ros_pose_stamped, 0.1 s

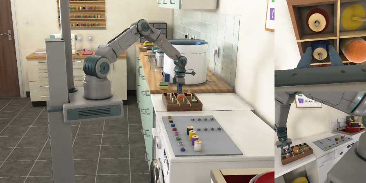R 630 219 44, 0 0 -100, -24 -97 0, 40. Base. Camera -198 -1643 624, 27 93 -27, 96 -28 0
pose: {position: {x: 0.6301, y: 0.2191, z: 0.0436}, orientation: {x: -0.993, y: 0.122, z: 0.001, w: 0.001}}
gripper: {position: 0.0397}
base: {forward: 0.0000, left: 0.0000, turn_left: 0.000}

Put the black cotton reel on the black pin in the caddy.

pose: {position: {x: 0.6298, y: 0.2178, z: 0.0610}, orientation: {x: -0.993, y: 0.122, z: 0.000, w: 0.001}}
